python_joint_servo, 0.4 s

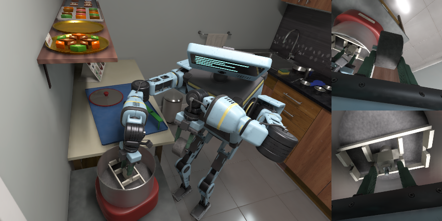R joints 115 9 -91 62 -99 84 -119, 642 -51 121, 17 -2 -99, 13 99 0, 44. L joints 136 28 -87 114 96 -95 96, 447 84 272, 25 3 -97, -16 99 -1, 46. Torso joints 408. Base. Camera 971 439 870, -61 -55 -58, -72 69 10
right.servo_j([2.015, 0.153, -1.584, 1.075, -1.727, 1.462, -2.082])
right.gripper.move(0.044)
left.servo_j([2.367, 0.485, -1.517, 1.994, 1.672, -1.660, 1.671])
left.gripper.move(0.046)
torso.move(0.408)
base.move(0.000, 0.000, 0.000)

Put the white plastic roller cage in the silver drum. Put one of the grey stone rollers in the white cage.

right.servo_j([2.113, 0.179, -1.537, 1.117, -1.669, 1.563, -2.079])
left.servo_j([2.369, 0.482, -1.515, 1.989, 1.673, -1.662, 1.669])
left.gripper.move(0.033)
